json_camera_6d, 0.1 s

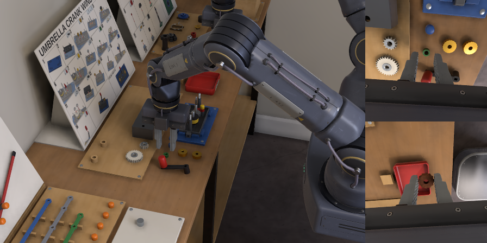R 114 -225 1826, -2 80 60, 96 17 -20, 26. L -43 59 1566, -1 81 59, 97 16 -20, 26. Base. Camera 1010, 1 -81 -59
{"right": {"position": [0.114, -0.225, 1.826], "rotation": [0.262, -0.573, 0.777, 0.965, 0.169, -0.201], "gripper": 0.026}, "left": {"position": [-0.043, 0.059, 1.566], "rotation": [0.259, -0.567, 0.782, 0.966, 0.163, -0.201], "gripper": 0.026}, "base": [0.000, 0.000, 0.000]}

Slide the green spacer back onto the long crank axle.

{"right": {"position": [0.113, -0.225, 1.826], "rotation": [0.262, -0.573, 0.777, 0.965, 0.169, -0.201], "gripper": 0.017}, "left": {"position": [-0.043, 0.075, 1.577], "rotation": [0.258, -0.567, 0.782, 0.966, 0.163, -0.200], "gripper": 0.026}, "base": [0.000, 0.000, 0.000]}
